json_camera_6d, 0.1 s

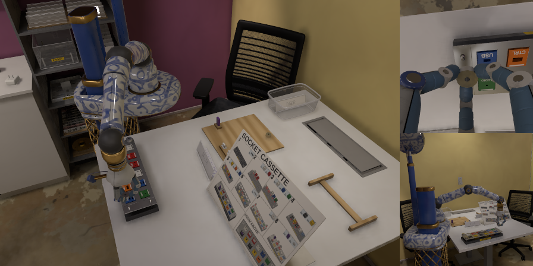R -258 216 1061, 2 76 65, 23 -63 74, 20, tips 0 -18 146, 17 10 146, -15 8 146. Base. Camera 962, -2 -77 -64
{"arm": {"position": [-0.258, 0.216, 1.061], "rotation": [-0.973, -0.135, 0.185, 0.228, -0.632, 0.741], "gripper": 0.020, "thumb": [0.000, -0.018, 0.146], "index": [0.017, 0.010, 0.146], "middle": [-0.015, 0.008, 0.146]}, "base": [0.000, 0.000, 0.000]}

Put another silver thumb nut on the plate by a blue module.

{"arm": {"position": [-0.259, 0.227, 1.065], "rotation": [-0.974, -0.130, 0.184, 0.224, -0.625, 0.747], "gripper": 0.005, "thumb": [0.000, -0.010, 0.142], "index": [0.005, 0.004, 0.140], "middle": [-0.004, 0.002, 0.141]}, "base": [0.000, 0.000, 0.000]}
